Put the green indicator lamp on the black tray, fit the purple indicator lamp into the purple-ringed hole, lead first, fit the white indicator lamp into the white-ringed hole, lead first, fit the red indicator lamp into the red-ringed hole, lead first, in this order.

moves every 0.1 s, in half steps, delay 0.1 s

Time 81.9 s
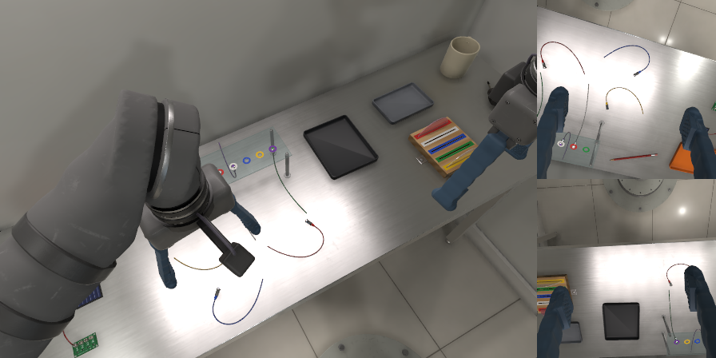C559 R568611316500600500417499445124e642566351 L474627296500600500417500445124e429583228

hold
Le500510504
Le499524511
Le498538517
Le499546520
Le499550522
Le501550523
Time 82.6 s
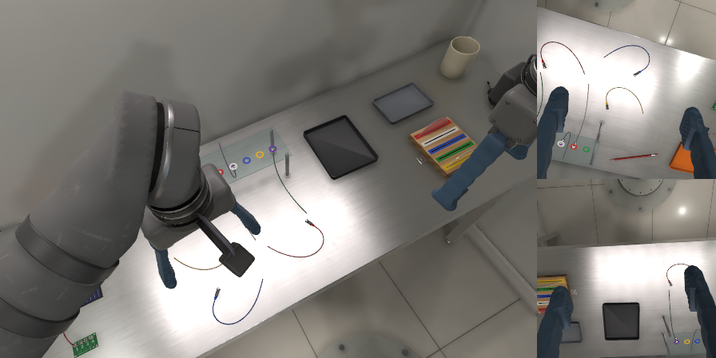C559 R568612316500600500417499445124e642566351 L474627296500600500417500445124e429590231

Le501548523
Le504546522
R496502503500504500460 L501502503504500500460e502544517
R484512514503518504460 L502510513518500500460e500548496
R465526527505536507460 L507522524535498498460e495552466
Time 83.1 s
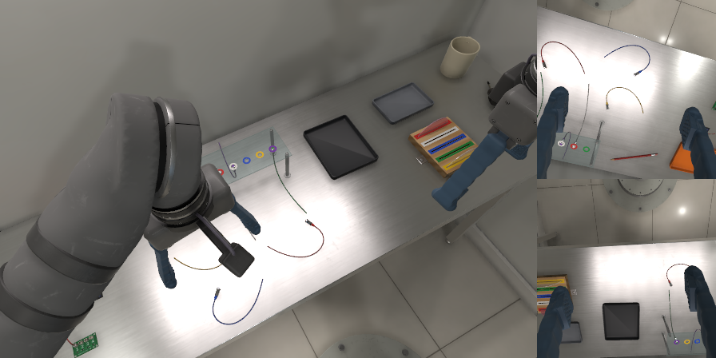C559 R568612316499600500416499445124e641567351 L474627296500600501417501445124e429599234

R447540544509558514500 L509534539555498495500e493558424
R432550555510572519460 L514540550569498489460e494560384
R428552559511580522460 L517540552575498483460e498546351
R426552558508580523460 L522536552574498476460e504522335
R429550557506578523460 L523534551570500471460
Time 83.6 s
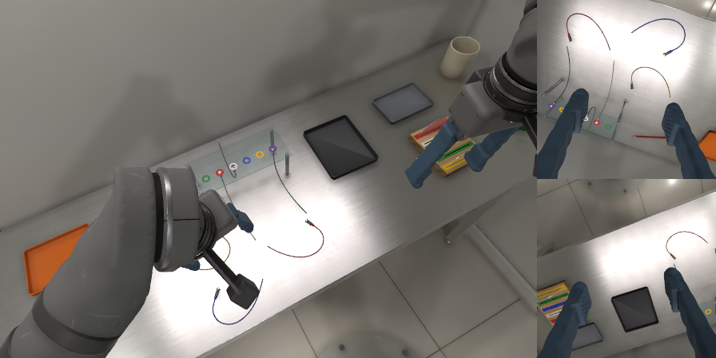C559 R557620325492599507402493482065e637574353 L476634304504593537418525448073e428609215

R431550556505574525468 L525530547563502466460
R432550555505572525500 L523530546559504461472
R429552557503574529500 L526532545556506455500
R424554562501580532500 L527534548553508447500
R423556563498582533500e468578508 L525536547549508442500
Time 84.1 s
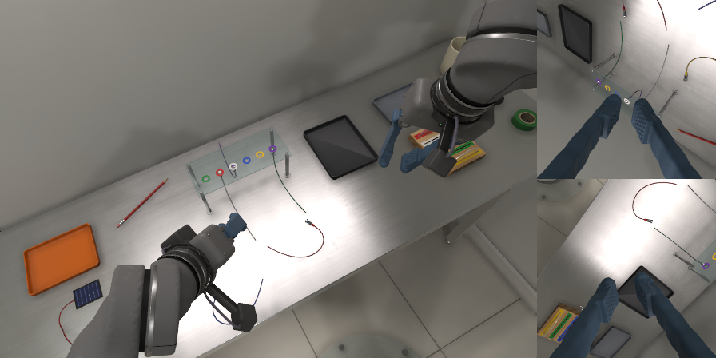C559 R544629336481597516408477531020e631585356 L480641313524568569427560466014e432601190

R427552561496578534500e469580506 L519534546539506444500
R431548556497572532500e471578503 L511534542533504447500e502552505
R430550555495572536500e473574499 L510536546525504445500e509606514
R424554562493576539500e474562498 L512540550520504441500e528674515
R417560567490582544500e477550497 L513544552513504432500e557726517
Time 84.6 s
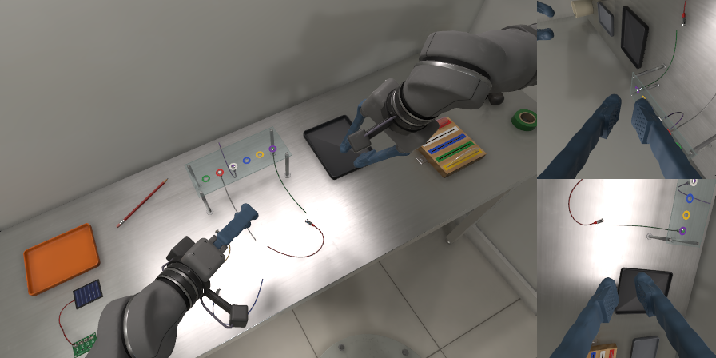C559 R530639347471593525441463572020e625599356 L485648322548537580454588486014e433612191

R412562571485586549500e475538496 L516546551507502427500e587746524
R411564573483586552500e475534496 L514546550499500425500e602726534
R411564573482584556500e473532495 L516548551492498426500e599682544
R411566573479582557500e470534493 L517550552485496426500
R411564573478582558500e466534491 L519550553478492427500
